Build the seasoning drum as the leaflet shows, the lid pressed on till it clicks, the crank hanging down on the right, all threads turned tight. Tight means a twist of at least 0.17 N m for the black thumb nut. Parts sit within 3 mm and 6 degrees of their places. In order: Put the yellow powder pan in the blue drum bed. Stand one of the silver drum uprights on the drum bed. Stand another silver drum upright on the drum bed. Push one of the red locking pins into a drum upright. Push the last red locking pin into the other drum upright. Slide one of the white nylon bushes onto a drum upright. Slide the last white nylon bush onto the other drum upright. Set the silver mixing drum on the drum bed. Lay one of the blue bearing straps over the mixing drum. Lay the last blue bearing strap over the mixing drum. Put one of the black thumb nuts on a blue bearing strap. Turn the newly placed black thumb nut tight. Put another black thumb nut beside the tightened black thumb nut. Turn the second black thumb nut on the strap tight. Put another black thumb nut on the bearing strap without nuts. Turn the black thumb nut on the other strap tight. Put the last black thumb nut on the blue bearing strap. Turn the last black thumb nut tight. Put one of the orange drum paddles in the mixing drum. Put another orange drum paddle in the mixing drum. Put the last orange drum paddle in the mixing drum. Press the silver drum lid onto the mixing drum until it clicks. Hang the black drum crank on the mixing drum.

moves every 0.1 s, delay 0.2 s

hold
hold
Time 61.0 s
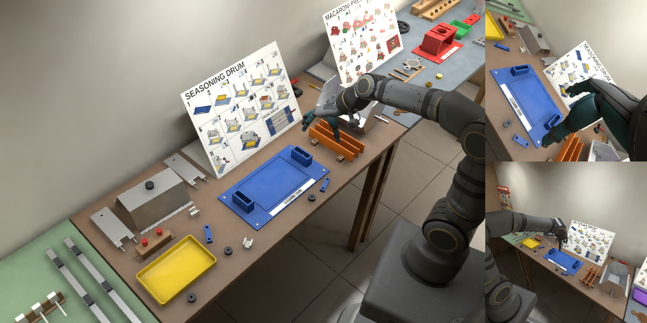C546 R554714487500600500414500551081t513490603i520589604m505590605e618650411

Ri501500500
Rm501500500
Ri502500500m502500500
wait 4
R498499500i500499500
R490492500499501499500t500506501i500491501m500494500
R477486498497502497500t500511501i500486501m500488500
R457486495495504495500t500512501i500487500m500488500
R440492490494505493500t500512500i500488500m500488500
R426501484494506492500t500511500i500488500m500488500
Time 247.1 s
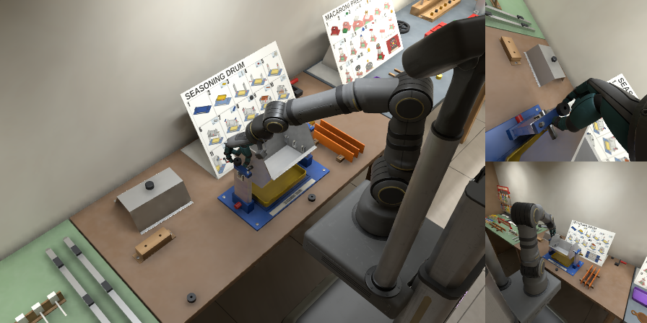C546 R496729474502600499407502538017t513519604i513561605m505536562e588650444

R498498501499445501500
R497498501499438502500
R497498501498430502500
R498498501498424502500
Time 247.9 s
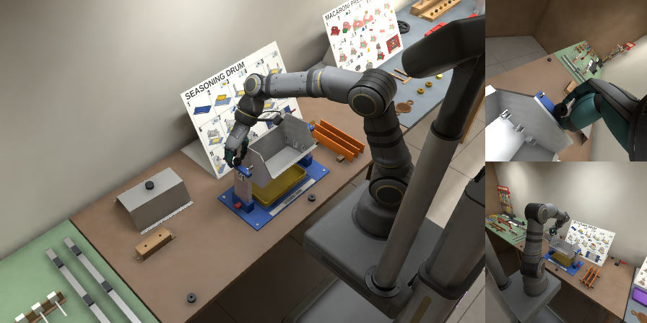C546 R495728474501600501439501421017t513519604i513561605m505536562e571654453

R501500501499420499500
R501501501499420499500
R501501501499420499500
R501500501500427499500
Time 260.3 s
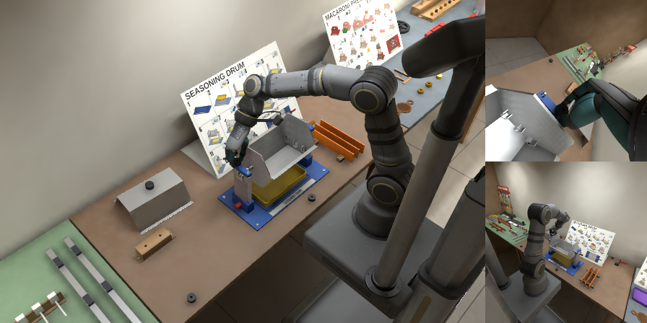C546 R495729474501600501426501433009t512524604i513554605m506537557e572655456

R501499501500561501500m500500498
R501499500501554501500
R500499500501549501500
R500499499501546501500
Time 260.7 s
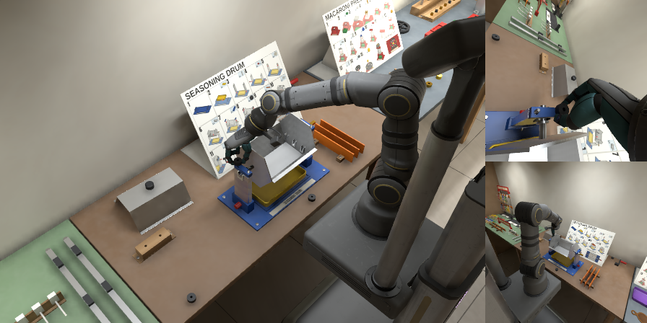C546 R496729475502600500400502500009t512524604i513554605m506537554e584650447

R499499500501545501500
R499499500501547501500
R499499501502548501500
R499499502502555501500
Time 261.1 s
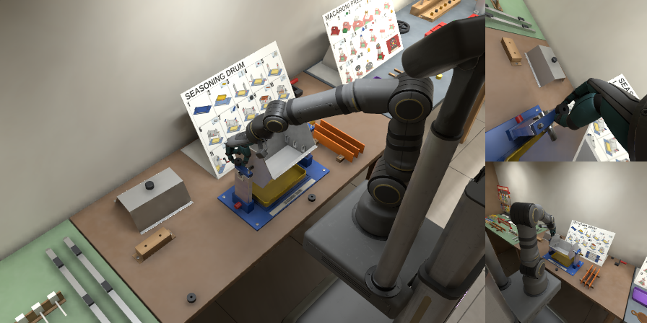C546 R496729474501600499412502547009t512524604i513554605m506537554e588650444

R499499502502563500500
R499498502502572500500t504512497m500501499
R499498502502577500500
R500498502503580499500
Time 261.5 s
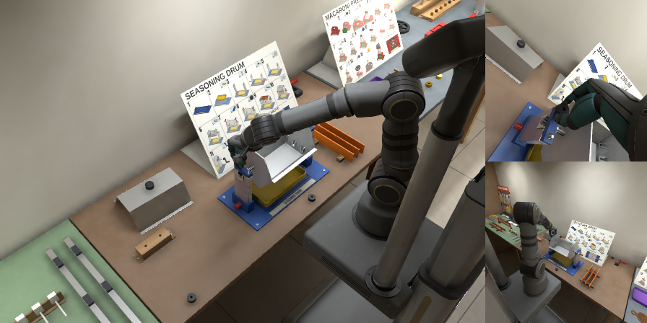C546 R496729474500600498453502588009t512524604i513554605m506537553e584650445

R500499501502580499500
R500499501502581498500
R500499501501580498500
R501499501501580498500
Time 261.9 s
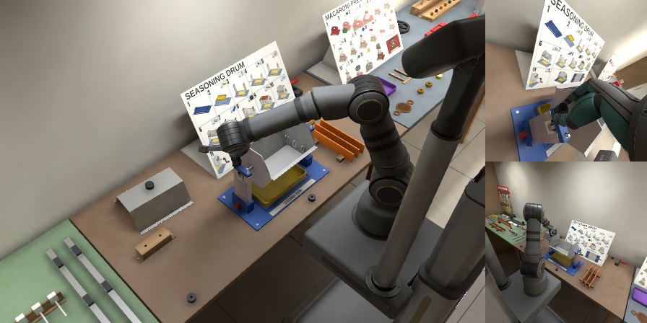C546 R495729474499600499533502594010t514524604i513554605m506538553e567656450

R501499501500580498500
R501499501500574498500e465534509
R501499501500563498500e474527503
R500499501500546498500t501513496
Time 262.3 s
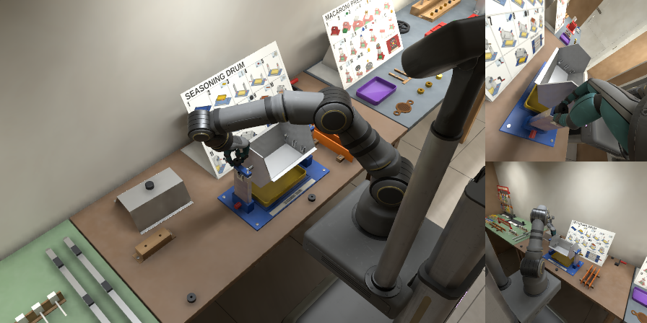C546 R495729474499600500593501537009t514524604i513554605m506538553e551666454

R500498500500527499500
hold
hold
hold
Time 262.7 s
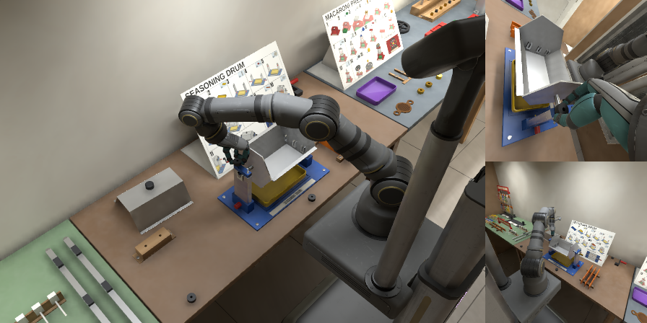C546 R495729474500600500599500489009t513524604i513554605m506538553e544673455

hold
hold
hold
hold
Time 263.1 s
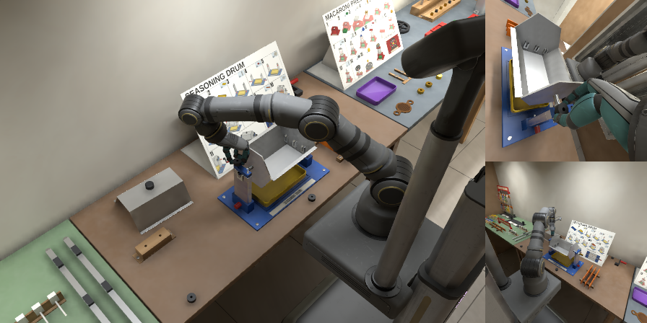C546 R495729474500600500599500487009t513524604i513554605m506538553e544674455

R501498501
hold
hold
R501498501500498500500t502511497i502488497
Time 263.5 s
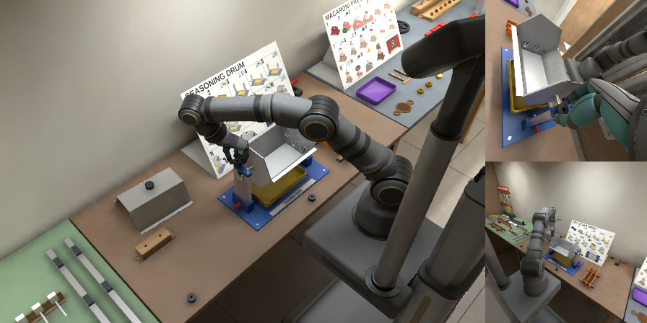C546 R495729474500600500599500487009t513524604i513554605m506538553e544674455

R501497502500495501500t501505499i501495499
R501497502500486501500t500499500i500500499
R501498502500475501500t500499500i500501500
R501498501500457500500t500498500i500501500
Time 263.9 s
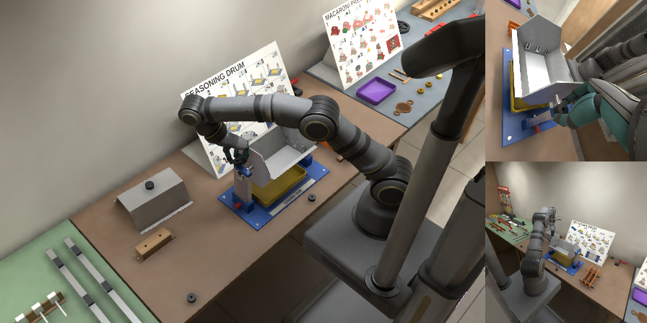C546 R495729474500600500600500490010t513524604i513555606m506538553e544673455

R501499500500441500500t500498500i500502500
R501499500500429500500t500496500i500505500
R501499500500423500500i500504500m500499504
R501499501501421500500m500500505
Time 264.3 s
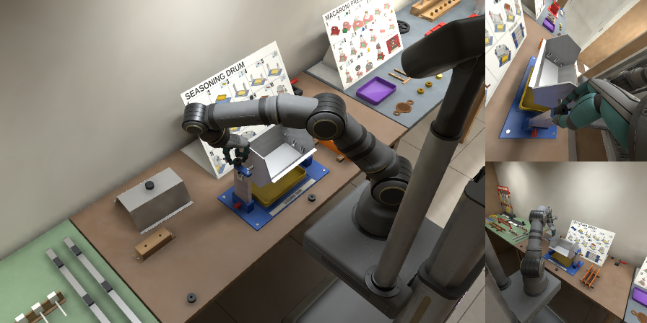C546 R495728475499600500594501534014t513521604i513557606m506538553e547669452

R501499501501420500500m500500505
R501499501501420500500m499500505
R501499500501420500500m499499504
R501499499501420500500m500499504
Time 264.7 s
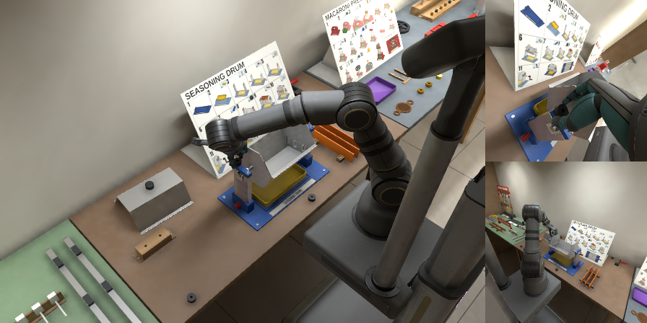C546 R495728475499600499538501592018t513519604i513560606m506538558e561658447

R502499499501421500500m500500502
R502499500501428500500m500500501
R502499500500436501500
R501499501500444501500
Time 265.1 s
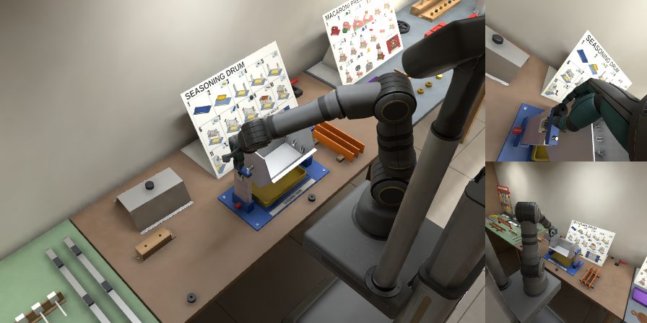C546 R496729474501600500456501590018t513518604i513561606m505537562e579651445

R500498502499450501500
R499498503500454501500
R499498504500456502500
R499498503500455502500
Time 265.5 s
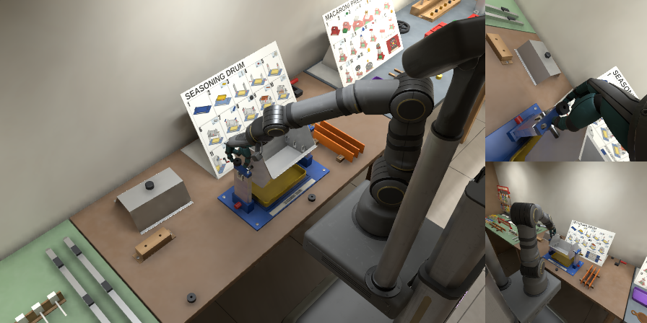C546 R496729474502600499413502549018t513518604i513561606m505537562e588650444

R499498503500451502500
R498498501500446502500
R497498501500439502500
R497498501500431502500
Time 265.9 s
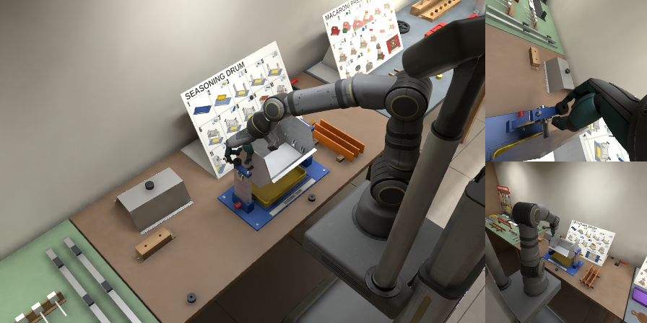C546 R496729475502600500400502503018t513518604i513561606m505537562e587650446

R498499501499425501500
R499499501499421501500
R501500501499420500500e441529526
R501500501499419500500
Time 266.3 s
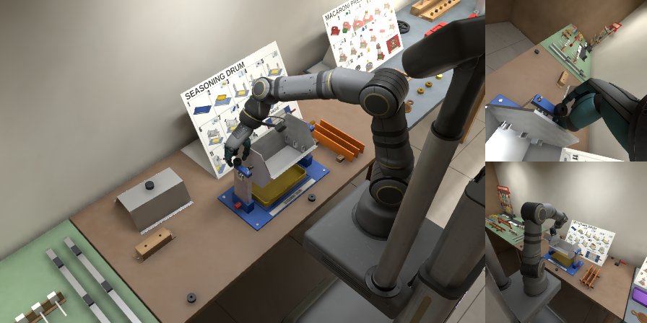C546 R495728475501600501422501437018t513518604i513561606m505537562e576652451

R502501501499419499500
R501501500499419499500
R502501501500420499500
R501500501500420499500
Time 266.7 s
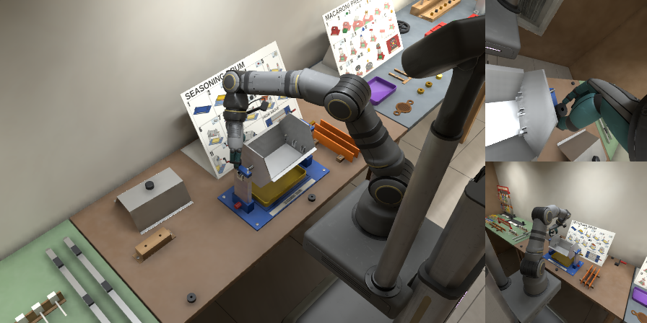C546 R495728475499600501497501400018t513518604i513561606m505537562e559661458

R501499501500427499500
R500499501500437499500
R500499501500454499500
hold
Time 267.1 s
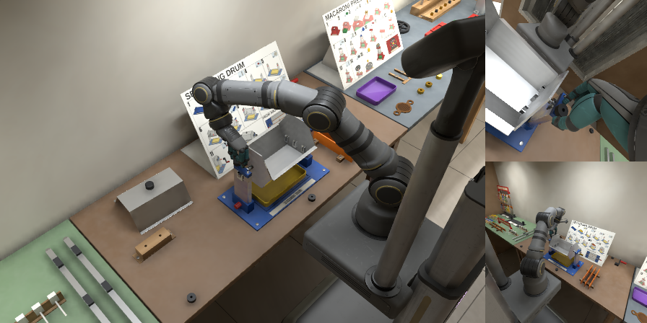C546 R496728475499600500571501430018t513518604i513561606m505537562e547672461

hold
hold
hold
hold
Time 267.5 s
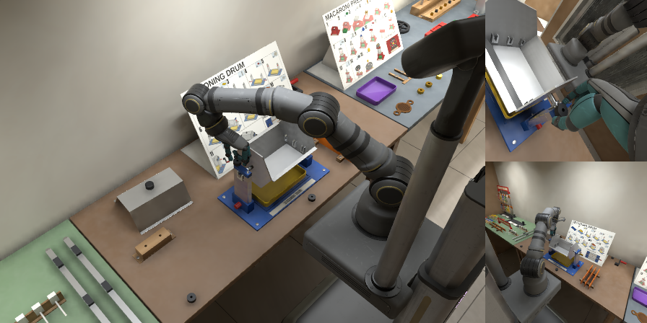C546 R495728475500600500589500455018t513518604i513561606m505537562e544674459

hold
hold
R501500501
R501501501
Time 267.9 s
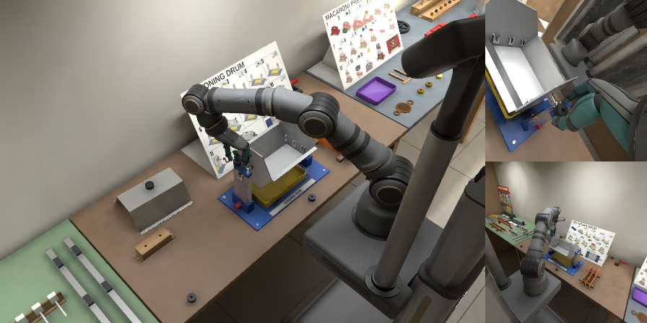C546 R495728475500600500589500455018t513518604i513561606m505537562e544674459

hold
hold
hold
hold
